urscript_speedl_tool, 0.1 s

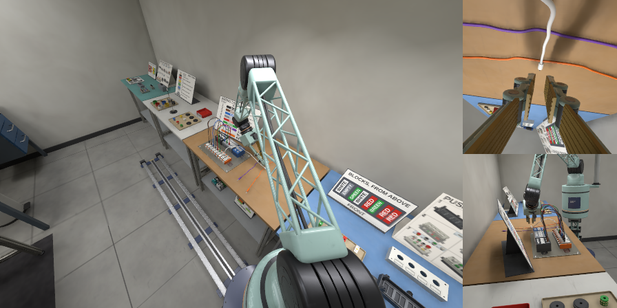R 234 797 748, 51 68 -53, 72 0 70, 18. Base. Head -20 44. Camera 861, 0 70 72, 100 0 0

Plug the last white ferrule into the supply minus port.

speedl(in_tool([0.052, -0.001, 0.087, -0.03, -0.13, 0.04]), a=5)
rq_move(228)
set_base([0.000, 0.000, 0.00])
set_head([0.00, 0.00])
